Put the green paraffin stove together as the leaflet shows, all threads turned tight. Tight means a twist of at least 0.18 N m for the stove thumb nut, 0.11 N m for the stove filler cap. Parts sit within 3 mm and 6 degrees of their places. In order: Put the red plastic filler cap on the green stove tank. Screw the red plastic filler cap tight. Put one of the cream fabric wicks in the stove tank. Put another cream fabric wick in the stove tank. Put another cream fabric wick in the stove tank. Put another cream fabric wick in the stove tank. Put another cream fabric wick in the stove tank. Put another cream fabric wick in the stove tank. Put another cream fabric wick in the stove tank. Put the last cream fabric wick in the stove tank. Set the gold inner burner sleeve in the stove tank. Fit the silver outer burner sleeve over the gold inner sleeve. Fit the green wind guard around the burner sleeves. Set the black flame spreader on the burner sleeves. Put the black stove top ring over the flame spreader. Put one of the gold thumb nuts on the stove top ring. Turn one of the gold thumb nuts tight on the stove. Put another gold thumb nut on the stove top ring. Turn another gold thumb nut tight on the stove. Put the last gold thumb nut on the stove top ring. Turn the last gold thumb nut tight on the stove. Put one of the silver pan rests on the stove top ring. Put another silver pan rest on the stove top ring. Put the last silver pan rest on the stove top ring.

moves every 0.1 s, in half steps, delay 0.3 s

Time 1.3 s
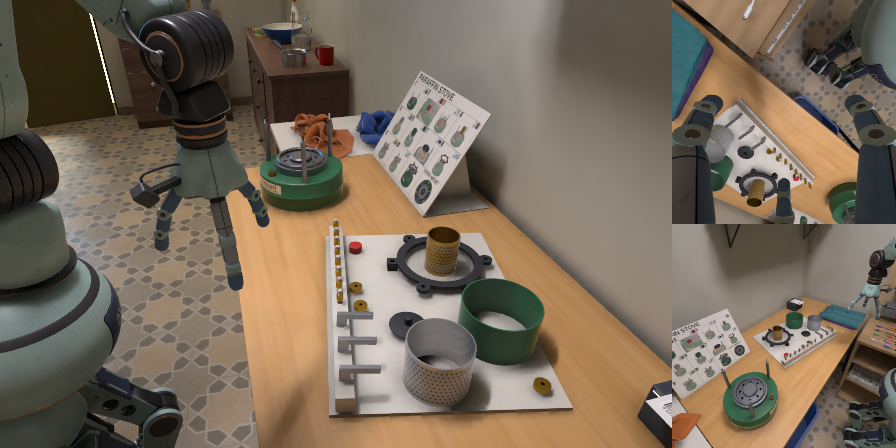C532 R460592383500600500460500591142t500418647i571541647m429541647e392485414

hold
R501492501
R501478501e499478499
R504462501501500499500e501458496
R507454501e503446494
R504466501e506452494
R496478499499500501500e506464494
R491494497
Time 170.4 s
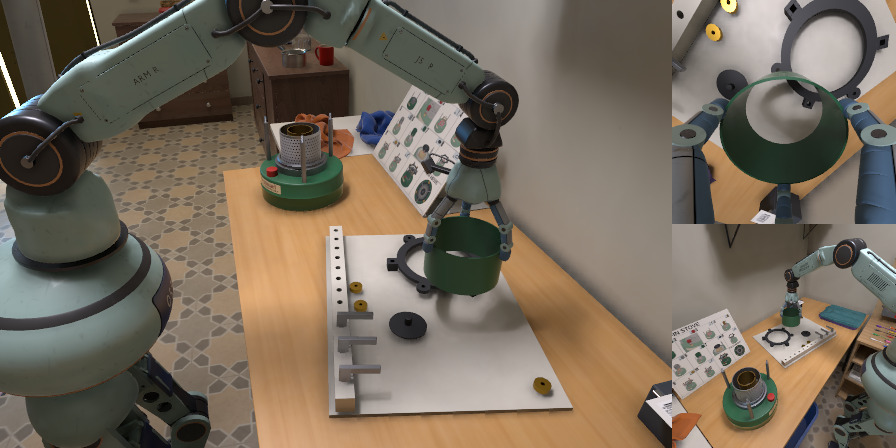C532 R554619433500600500594500534131t500427648i563536647m436537647e474517425

R441464585501482501500
R441464585501482501500
R438464588501482501500
R440464587501482501500
R441464585501482501500
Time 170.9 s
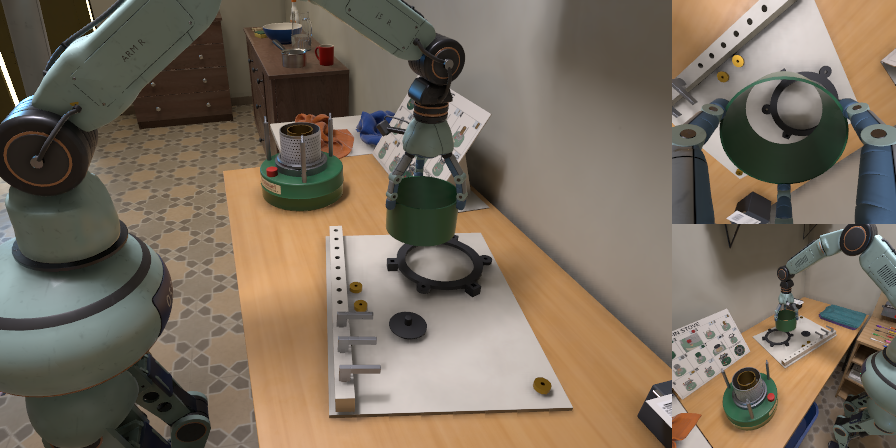C532 R538609457500600500587500550131t500427648i563536647m436537647e463505435

R443462587500482500500
R440462587500482500500
R438462588501482501500
R438464588501482501500
R441464585500482500500
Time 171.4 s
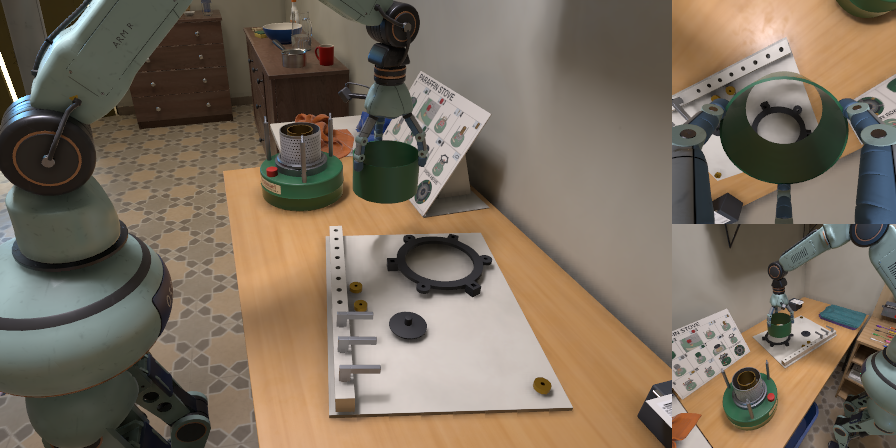C532 R522599481501600500577500564131t500427648i563536647m436537647e452498443

R440464587500480500500
R441464585501482501500
R440464587501482501500i467481502m533480502
R441464585501482501500
R441464585500482500500
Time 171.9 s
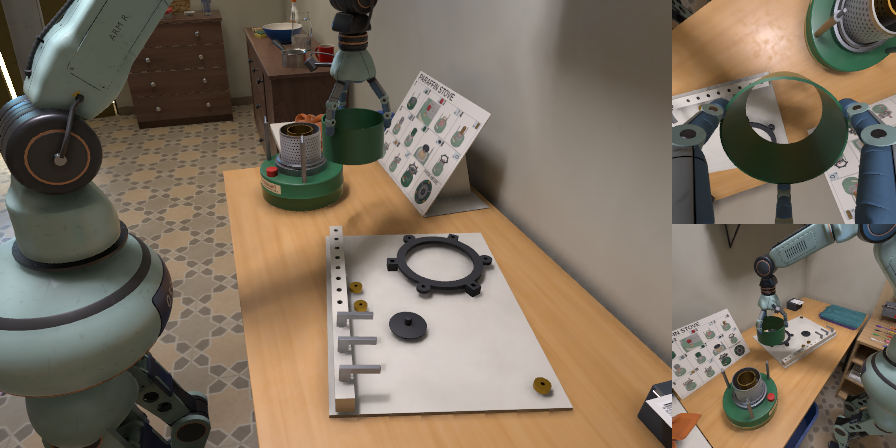C532 R506589506500600500564500577131t500427648i563536647m436537647e443496452

R441464585500482500500
R441466585501482501500
R441470588501482501500t500525503i466481502m534480502
R441490585500482500500
R443514584500482500500t500525502i465480501m535479501
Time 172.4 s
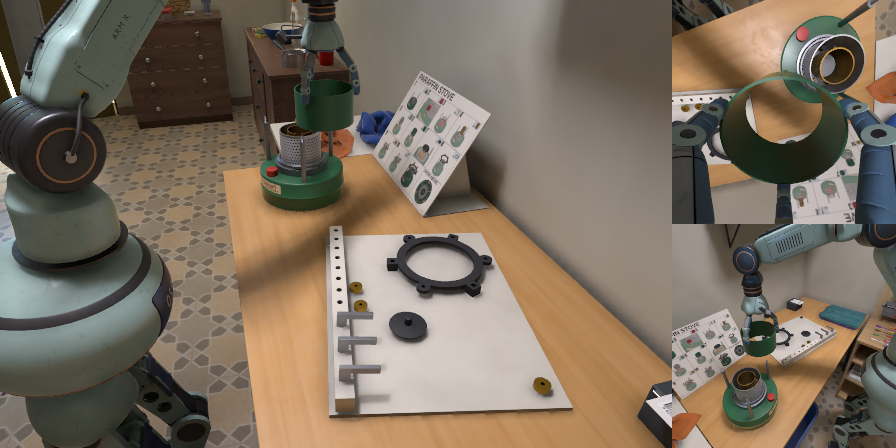C532 R491580527500600500552500586131t500426648i563536648m436537647e438498460

R457548564501486501500
R475574537501492501500
R490568513t500524503i467480502m534480502
R496550504
R499526501t500523503i468481502m533481502
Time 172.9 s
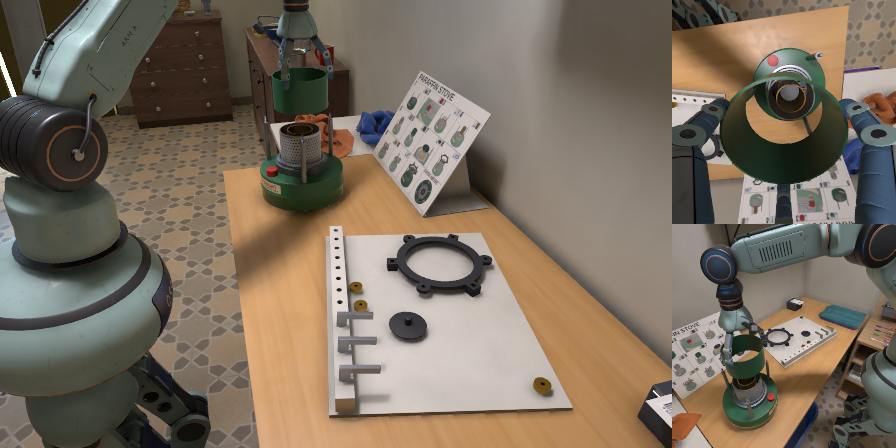C532 R476584550500600500537500593130t500427648i563536647m436536647e435509476

R500508500
hold
hold
hold
R500518500
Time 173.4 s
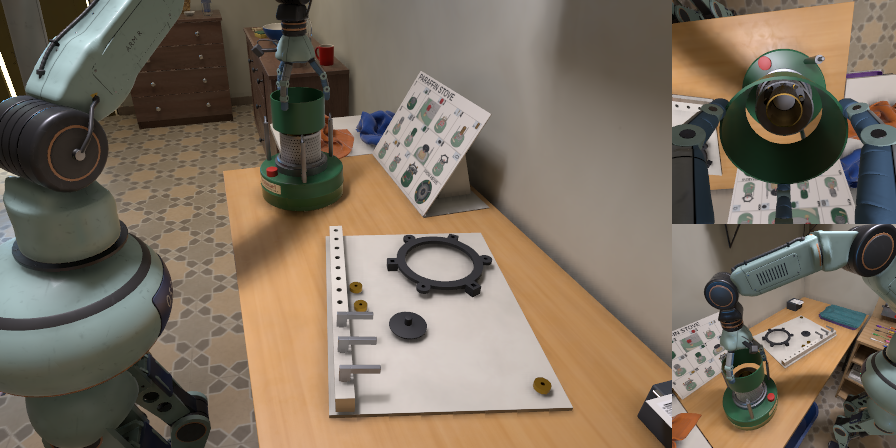C532 R475593551499600500536500593131t500426648i563536647m436537647e435511477

R500538500
R501558501
R501566501
R500568500
R501556501
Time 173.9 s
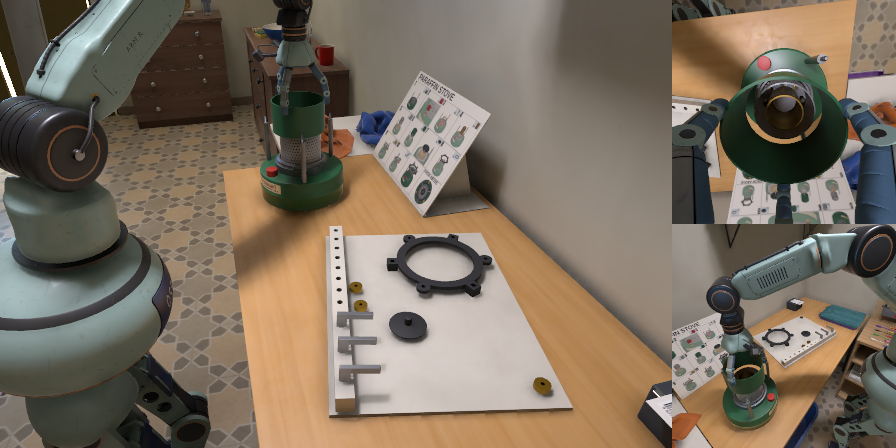C532 R475599551499600500536500593131t500426648i563536647m436537647e436513478

R500544500
R500534500
R500526500
R500520500
R500510500
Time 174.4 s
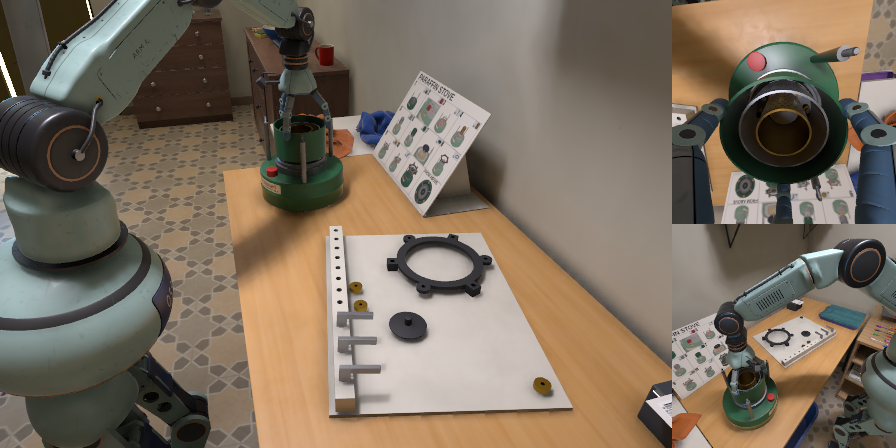C532 R476614552499600500536500593131t500426648i563536647m436537647e438518481

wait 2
R500504500t500512502i484491503m516490503
Rt500501500i500500501m500500501
Rt500498500i502501500m498501500
Rt500496500i503502500m497502500
Rt500493500i504502500m496502500
Ri505503500m496502500
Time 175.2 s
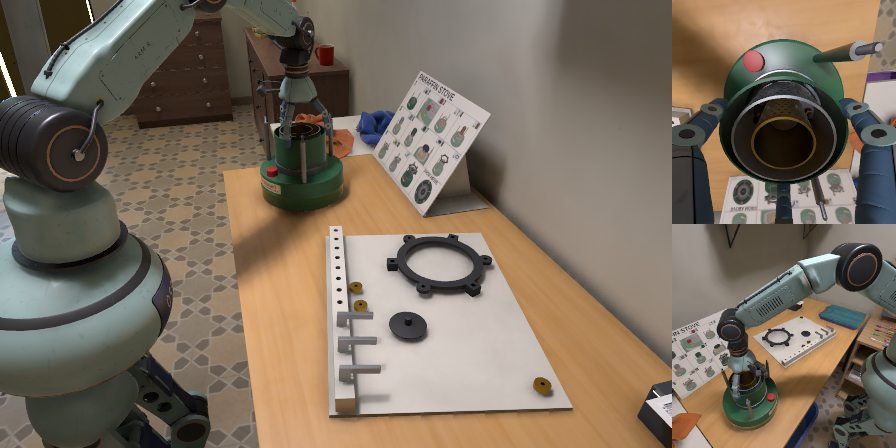C532 R476618552500600500536500593133t500426647i564537647m435537647e438520482

Ri503502500
hold
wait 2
R500490500
R500472500
R500460500
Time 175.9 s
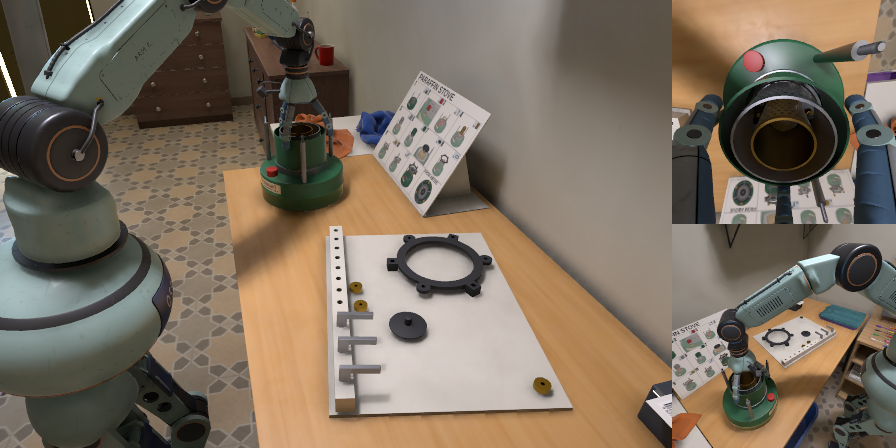C532 R476618552499600500536500593142t500418647i571541647m429541647e438520482

R500458500
R500472500
R500486500
hold
R500500500
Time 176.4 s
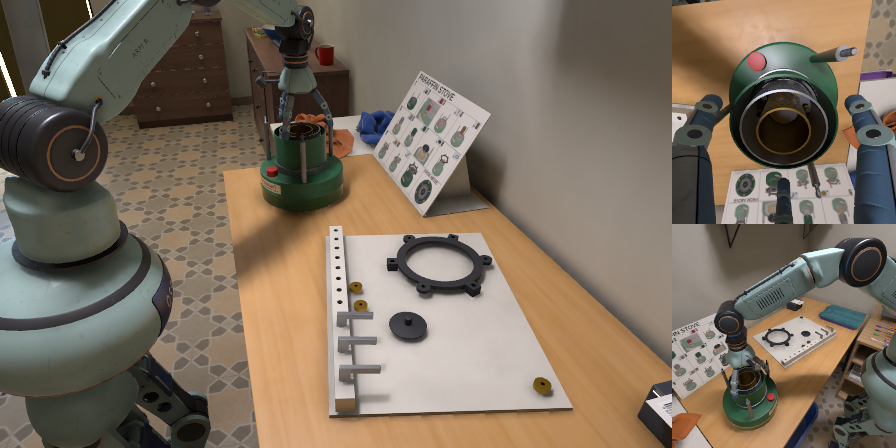C532 R476610552500600500536500593142t500418647i571541647m429540647e437516480

hold
R500490497t500512500i490494500m510495500
R500468497
R506450486500504500500t500510499m509495499
R515438465500508500500t500507499i493496499m508495499
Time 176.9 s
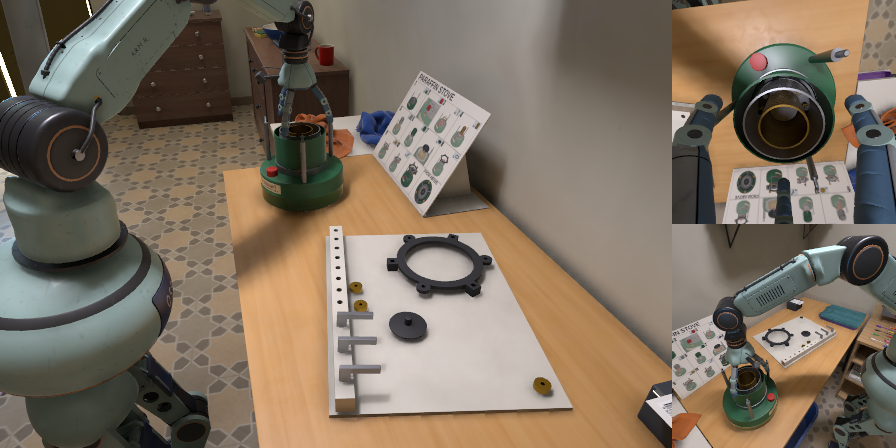C532 R476608551500600500536500593142t500420647i569539648m432539647e437515479

R526450439500512500500t500506499i492496499m509495499
R535484419499518501500t500506500i491495499m510494500
R540512408499522501500t500506500i491495500m510494500
R542524404500522500500t500507500i490494500m511494500
R540526405499522499500t500508500i489494500m510494500
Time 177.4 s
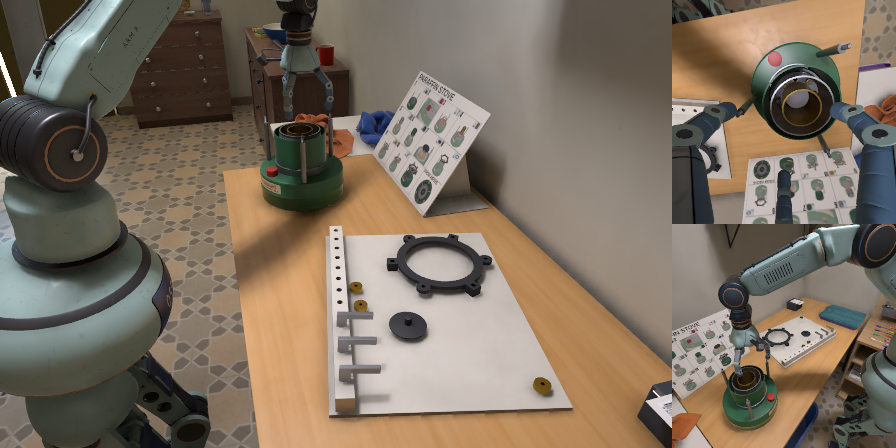C532 R481597539499600500545500589109t500435646i554531647m447530646e437505470

R539526406499522499500t500508500i490494500m510494500
R540528405499522501500t500508500i490494500m510494500
R540526405499520501500t500508500i490494500m510494500
R542526406499520499500t500508500i489494500m510494500
R540526408499522499500t500512500i489494500m510494500
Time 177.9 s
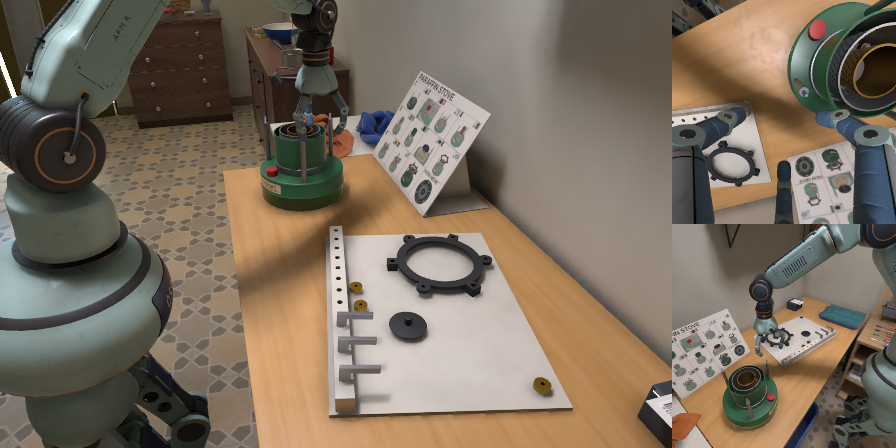C532 R491604513499600501563500578079t500447647i539523647m462522647e441497457

R539528406500522500500t500512500i489494500m511494500
R540526405500522500500t500512500i489494500m511494500
R540526405499520499500t500512500i490494500m505497500
R540528405497520500500t500512500i495497500m505497500
R540526408499522501500t500512500i496498500m503498500
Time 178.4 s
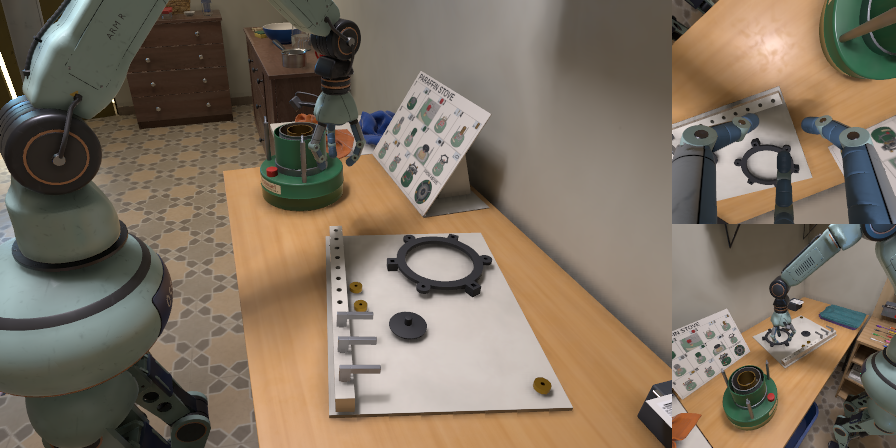C532 R500611490499600501576500565048t500461647i525515647m476514647e445495448

R540526405500522500500t500503499i494497498m506497498
R542526404499522499500t500512495i482490491m518490491
R540528405499522499500t500504499i495497498m505497498
R539528406499520499500t500513495i488493493m512493493
R539526406499520499500t500498503i510505505m491505505
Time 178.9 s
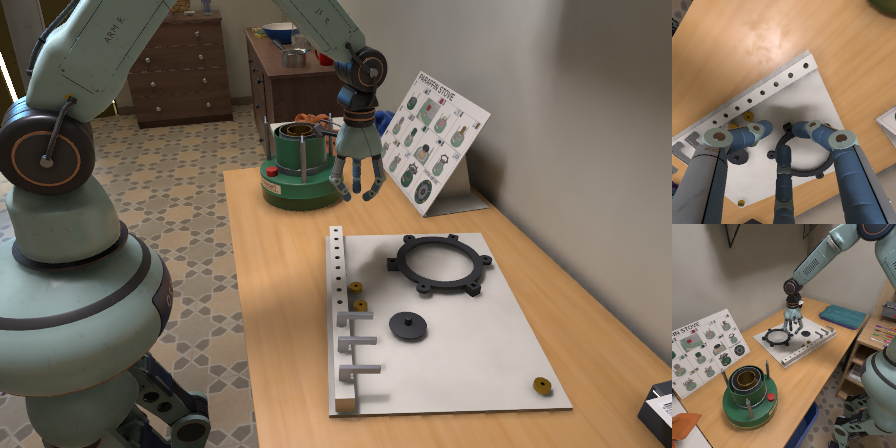C532 R512618461499600501588500547019t500477645i512508645m487508645e454496435

R540526405500522500500i510505504
R540528405500522500500
R540526408499522499500
R540526405497522500500m498501500
R540526408499520499500
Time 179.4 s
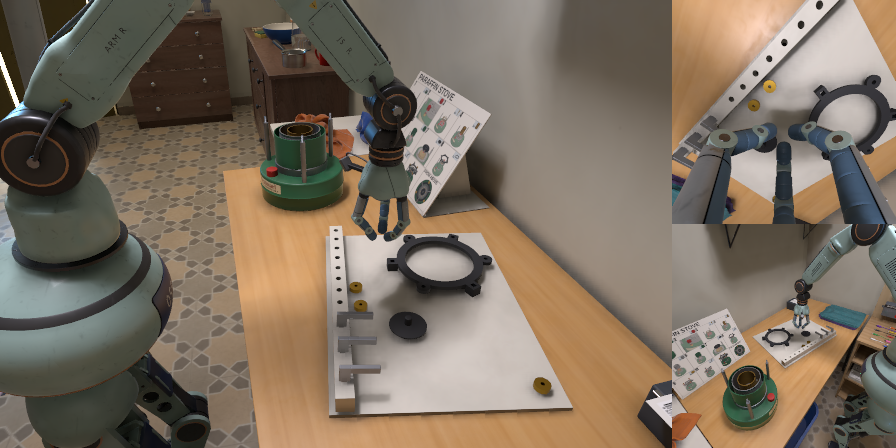C532 R522625437499600501595500530019t500481646i514508646m486508646e461500427

R540526408499520499500
R540526405500522500500
R540528405500522500500
R539526409499520499500
R536524415499518499500
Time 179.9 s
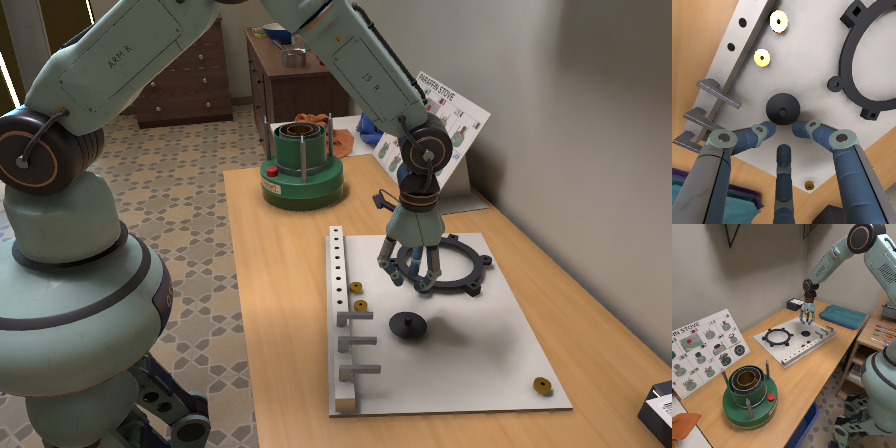C532 R533633409499600501600501508024t500480647i517510646m483510646e471510411

R531520429499516499500
R522516449499512499500
R514508469499508499500
R504504487
hold
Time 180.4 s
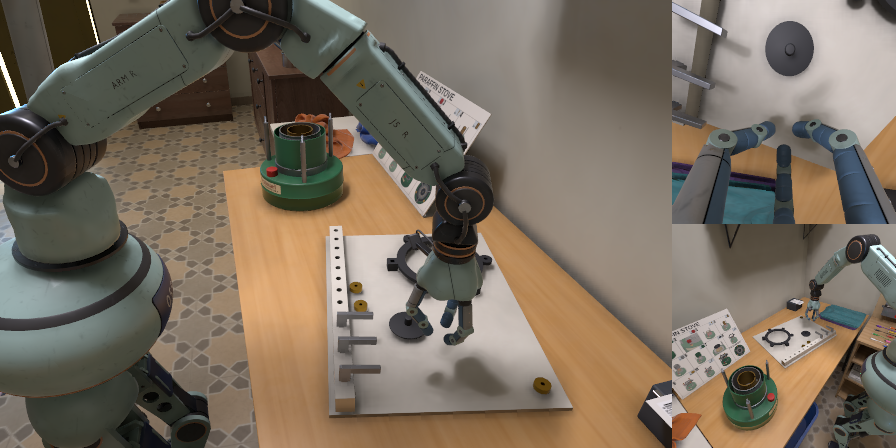C532 R542639387500600501600500492024t500480647i517510646m483510646e477520400

hold
hold
B500502500
B499507500
B498514500
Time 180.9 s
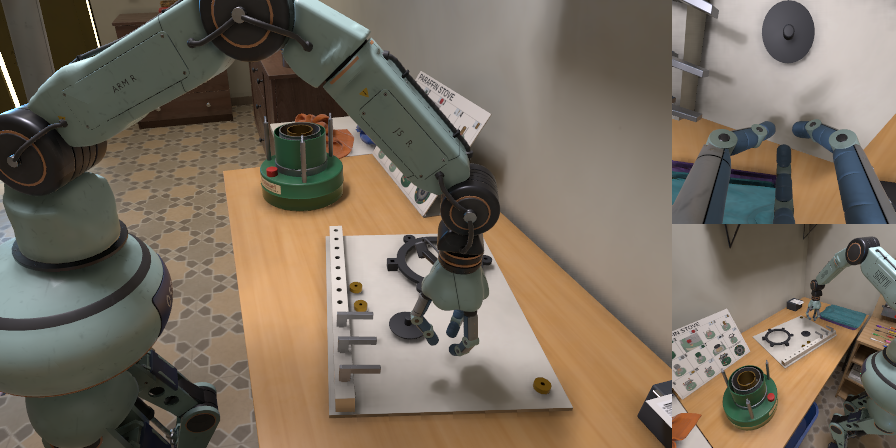C532 R542640386500600500600500490024t500480647i517510646m483510646e477521400

B498521500
B498527500
B497531500
B497533500
B497532500
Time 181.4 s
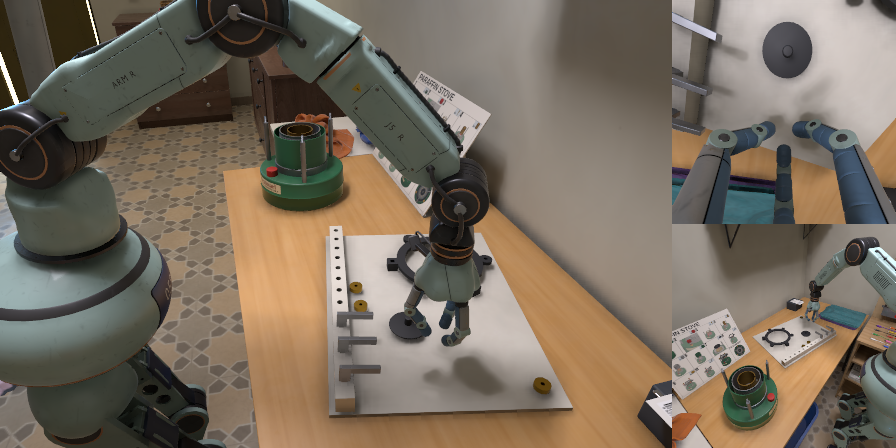C532 R539640394500600501600500490024t500480647i517510646m483510646e474521408

B497530500
B497527500
B498522500
B499514500
B500506500
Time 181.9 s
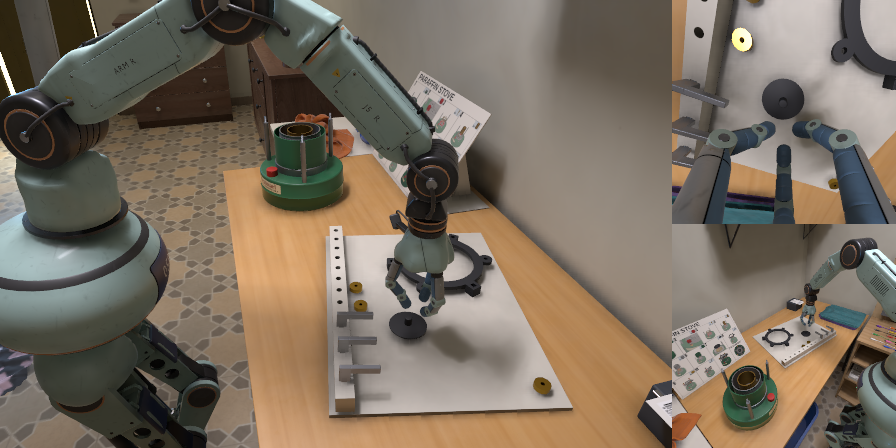C532 R533640410500600500600500490024t500480647i517510646m483510646e468521424

hold
hold
hold
hold
hold
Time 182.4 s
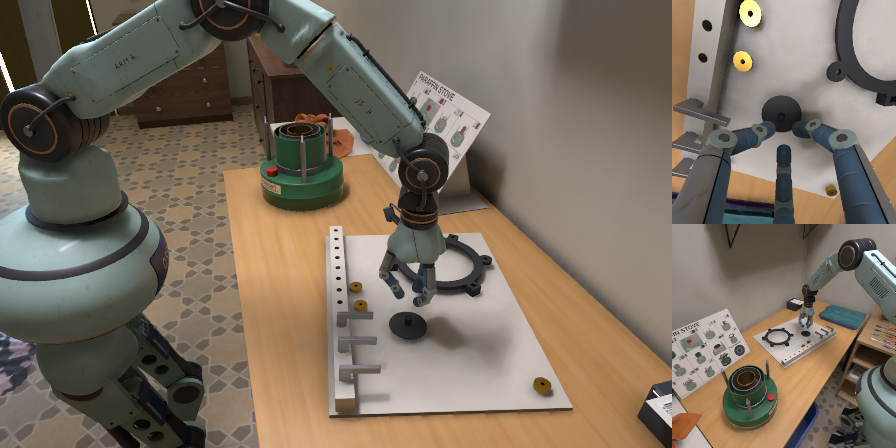C532 R532640413500600500600500490024t500480647i517510646m483510646e467521427

hold
R499516496
R497532494
R496544496
R499548499
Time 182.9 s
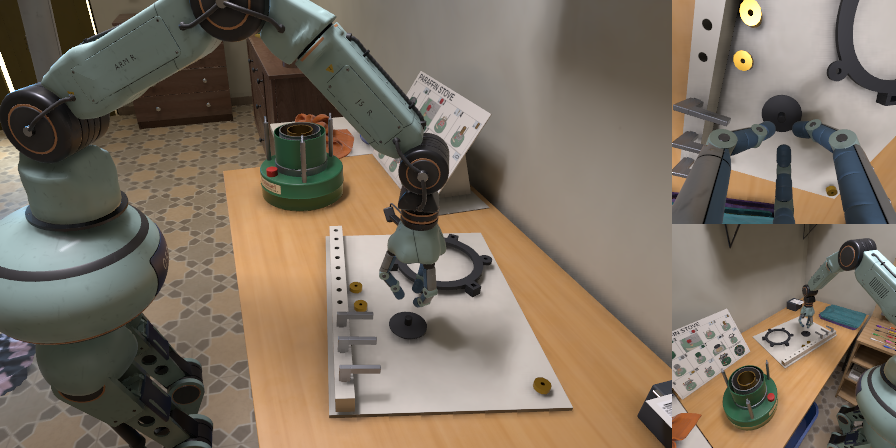C532 R532641413500600500600500490024t500480647i517510646m483510646e467522427

R500544500
R500532500
R500518500
hold
hold
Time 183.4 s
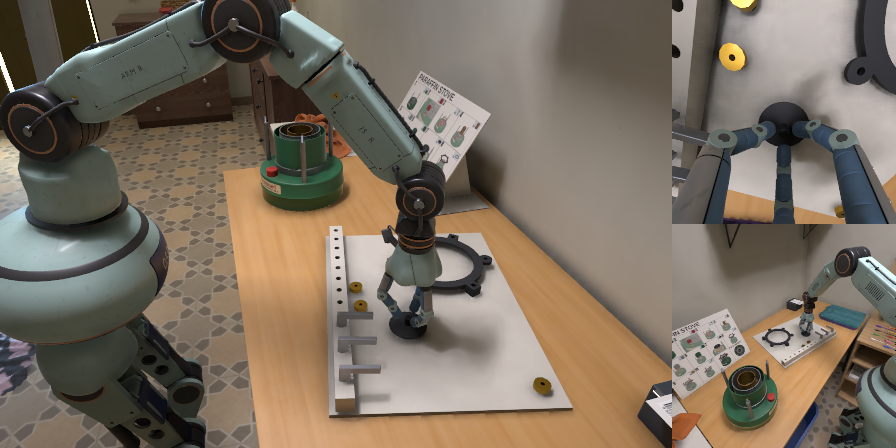C532 R531652412500600500600500490024t500480647i517510646m483510646e471529426

Rt500506500i496498500m504498500
hold
Rt500506500i496498500m504498500
Rt500504500i496498500m504498500
Rt500503499i497498499m503498499
Rt500511495i487493493m513492493
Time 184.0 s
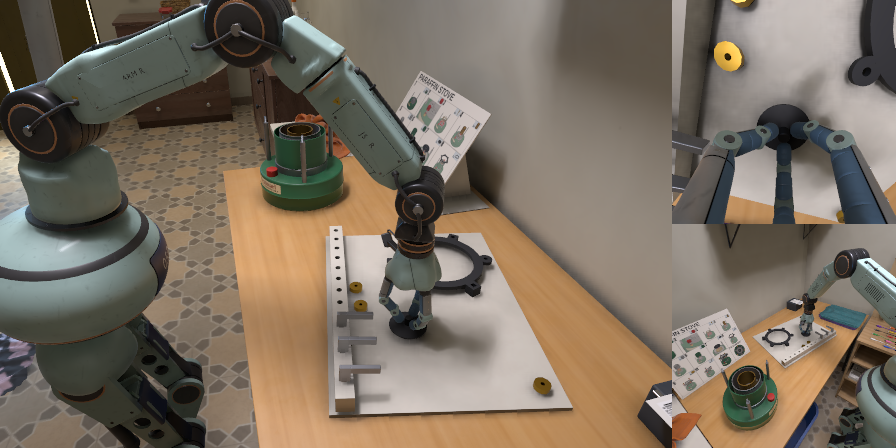C532 R532653412500600500600500490015t500486647i514508646m486508647e471529426

Rt500516491i481489487m519489487
Rt500514492i483490489m518490489
Ri484491490m517490489
hold
Rt500514492i482490489m518489488
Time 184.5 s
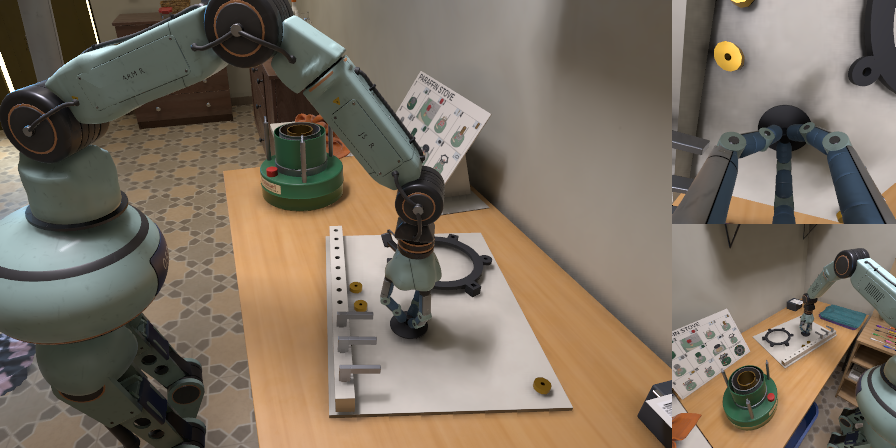C532 R532653412500600500600500490008t500489646i511506645m489506646e471529426

Rm519489488
R500496500
R499476501
R497454506
R490434521500496500500
R481426545500490500500
R471434570500482500500
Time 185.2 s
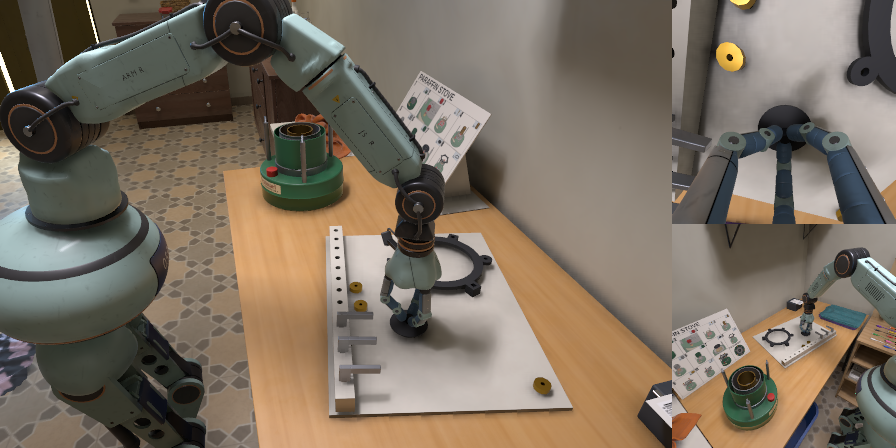C532 R531650413500600500600500490008t500489646i511506645m489506646e469525426

R464450588499478501500
R460460595499476501500
R458460596501476501500
R458460596501476501500i483490489m518490488
R458462596501476501500
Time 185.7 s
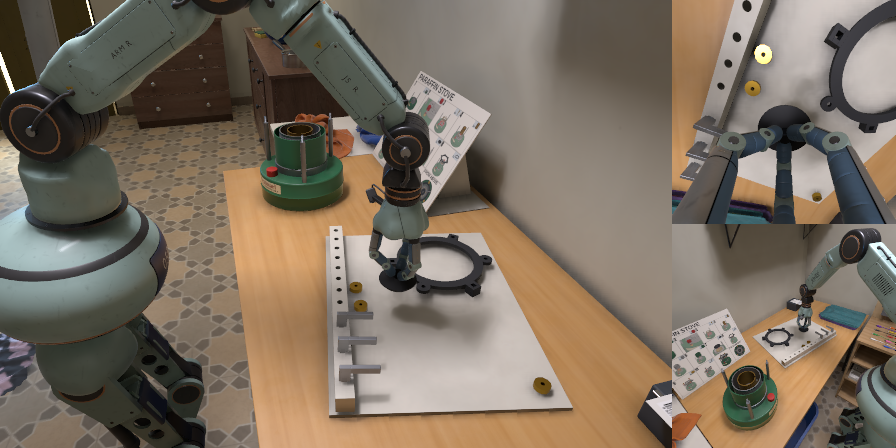C532 R526634427500600500600500502008t500489646i511506645m489506646e462512435

R461462596501478501500
R463462595500478500500
R460462595500476500500
R458462596501476501500
R461462594501476501500
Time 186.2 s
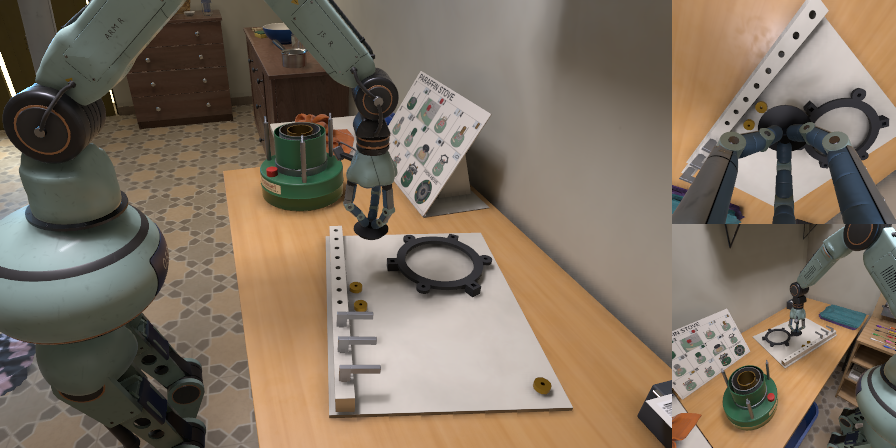C532 R514623456500600500596500526008t500489646i511506645m489507646e450499450

R460462595501476501500
R460462595501478501500
R460462595501478501500
R460462595501476501500
R460462595500476500500
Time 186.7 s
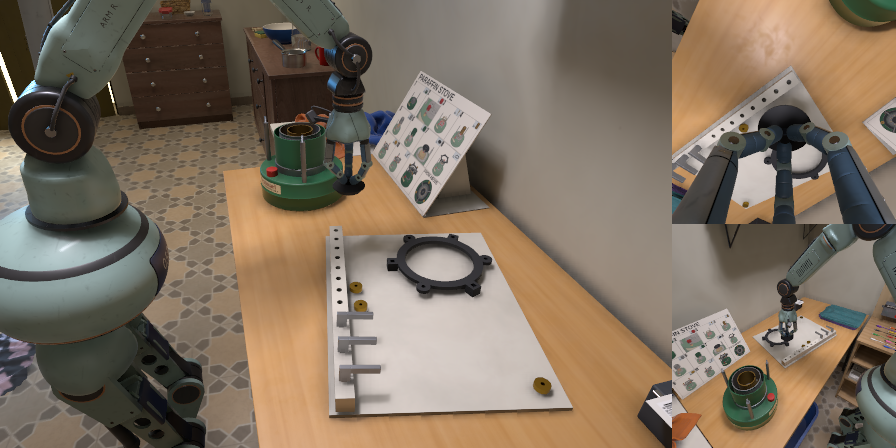C532 R504613480500600500589500546008t500489646i511506645m489507646e442494459

R458460596500476500500
R460462595501476501500
R461462594501476501500
R460462595501478501500
R460462595501478501500
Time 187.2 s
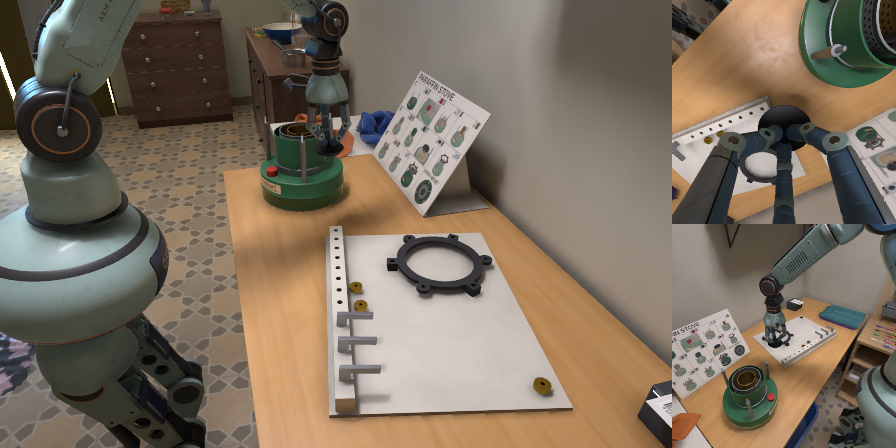C532 R492602509500600499575500566008t500489646i511506645m489507646e432490469

R460464595501476501500
R460468598500476500500
R460478595501476499500
R468514578503480500500
R476548558501486501500
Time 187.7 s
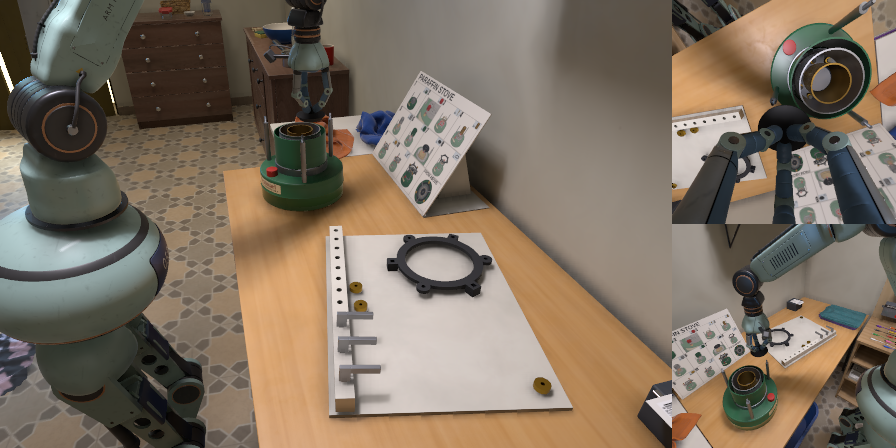C532 R482591536500600500559500581008t500489646i511506645m489507646e427493480

R489558531
R496546510500498500500
R499524501
R499508499
hold
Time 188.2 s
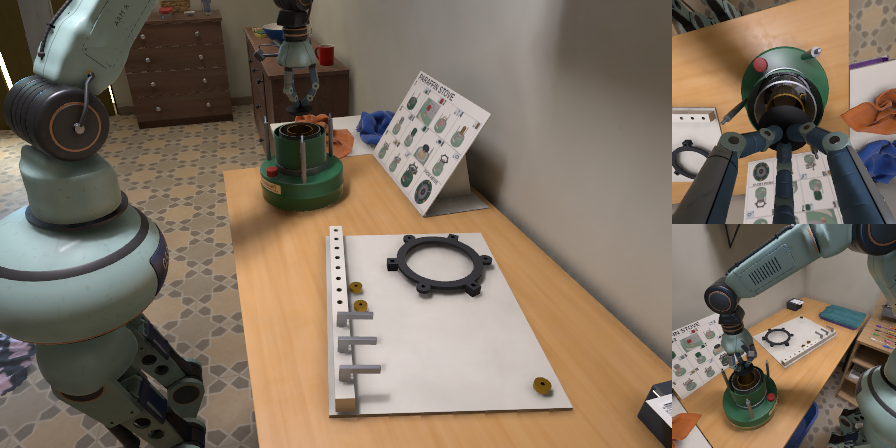C532 R476599552500600499547501588008t500489646i511506645m489507646e428499489

hold
R499514499501500496500
R499530499501500493500i482491489
R499532499500500494500
R499528499500500494500
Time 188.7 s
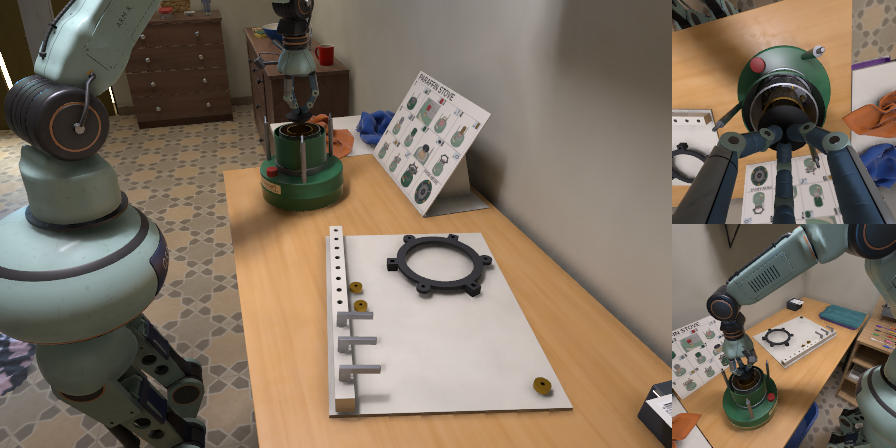C532 R476601552500600500547500588008t500489646i511506645m489507646e428499490

R499524499500500497500
R500522500
hold
R500502500
Rm519489487
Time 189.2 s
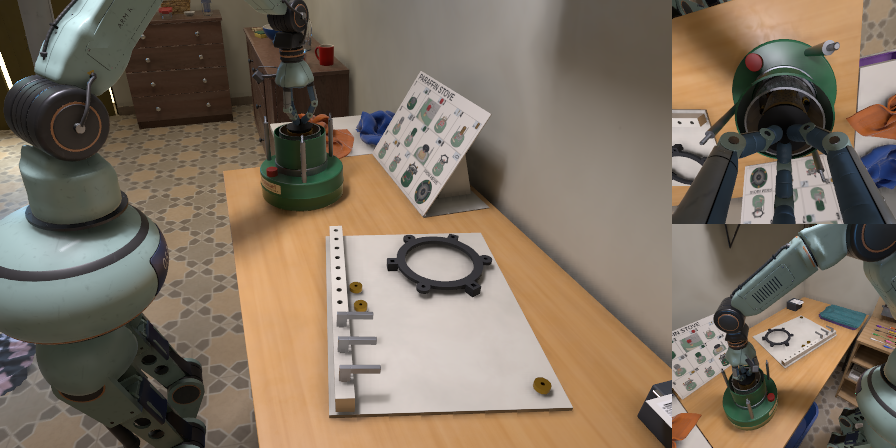C532 R475609551505600500547498588008t500490646i511506645m489507646e429501491

hold
R500502500t500510495i486492492m515491491
Rt500504498i495497497m505497497
Rt500499500i501501500m499501500
Rt500497500i503502500m497502500
Rt500495500i504502500m496502500
Rt500481500i516509500m485509500
Rt500471501i525514501m476514501
Rt500464501i532518501m469518501
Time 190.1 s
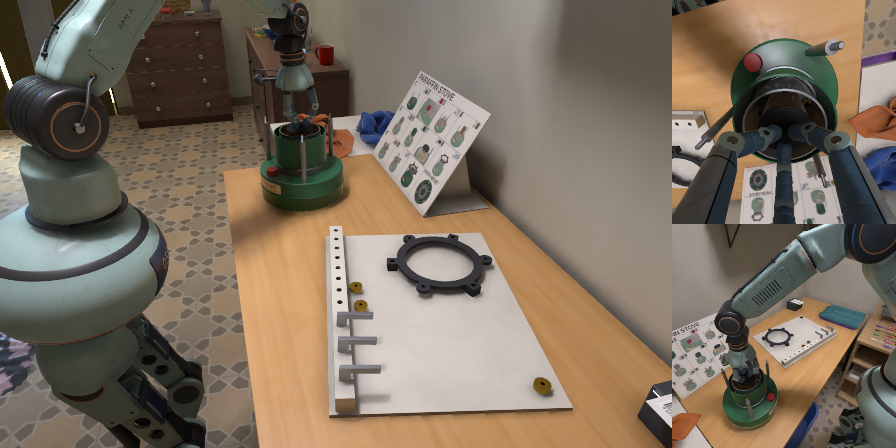C532 R475610551505600500547498588013t500487646i513508645m486508646e429501491

Rt500468500i528516501m472516500
hold
hold
hold
hold
